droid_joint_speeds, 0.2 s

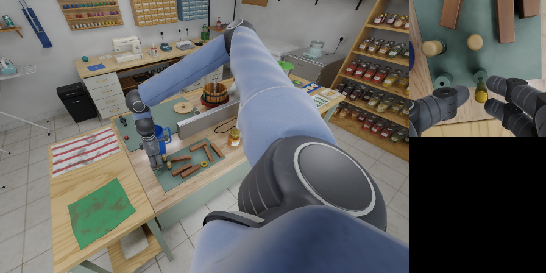R joints 102 55 -124 116 -65 -5 -3, 639 -368 105, 1 0 -100, -87 49 -1, 18, tips 0 -21 176, 15 19 178, -15 19 178. Torso joints 900. Base. Head -53 43. Camera 107 -75 810, 44 -58 -69, -80 -60 0

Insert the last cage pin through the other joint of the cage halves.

[0.00, 0.00, 0.00, 0.00, 0.00, 0.00, 0.00, 0.93, 0.000, 0.016, 0.000, 0.000, -0.019, 0.000, 0.000, -0.018, 0.000, 0.000, 0.000, 0.000, 0.00, 0.00, 0.00]
